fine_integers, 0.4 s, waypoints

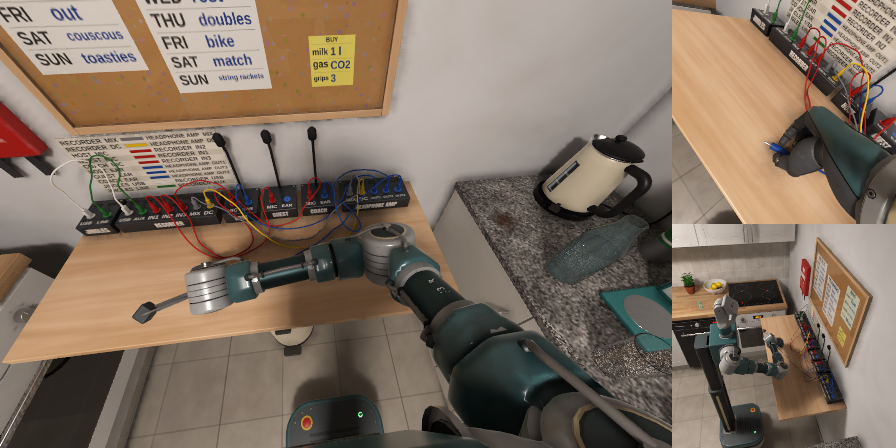R 401 273 940, -7 16 -98, 91 42 0, 6, tips 15 32 125, 15 62 125, 6 44 74, -10 41 66, -21 39 60. Base. Head -7 52. Camera 128 -10 1528, 62 -7 -78, -12 -99 0
40100,27322,93999,-16041,-25202,-1490,555,1503,3225,12464,1537,6193,12492,625,4367,7402,-1004,4071,6572,-2136,3926,6006,0,0,0,-1207,9000

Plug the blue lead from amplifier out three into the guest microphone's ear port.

40101,27251,93656,-16070,-25210,-1474,0,1501,4004,12496,1632,5437,12586,605,4384,7443,-1007,4081,6541,-2076,3963,5932,-1,1,-2,-1199,8999
